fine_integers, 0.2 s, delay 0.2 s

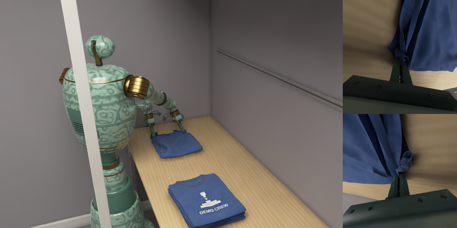R 551 -246 31, 2 -43 -90, 66 68 -31, 3. L 395 -90 36, -18 -31 -93, -65 -67 35, 4. Base. Camera -1290 -1130 1072, 81 43 -41, 45 -89 -4
55109,-24563,3078,10200,27227,-6093,320,39496,-9034,3551,25828,-10179,-777,395,0,0,0

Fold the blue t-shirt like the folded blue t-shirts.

55013,-24582,3029,10200,27235,-6104,2220,39486,-9010,3526,25821,-10175,-803,2195,2,3,0
